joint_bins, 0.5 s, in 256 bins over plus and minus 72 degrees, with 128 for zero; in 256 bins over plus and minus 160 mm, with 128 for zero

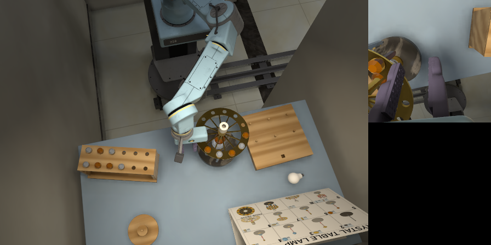R joints -20 65 -71 69 50 80 115, 748 -113 1020, 34 -4 -94, -8 -100 1, 31. Torso joints 546. Base. Camera 996 -148 1947, -35 6 -94, 21 98 -2

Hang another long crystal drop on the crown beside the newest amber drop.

148 133 135 126 137 121 116 110 128 128 128 128
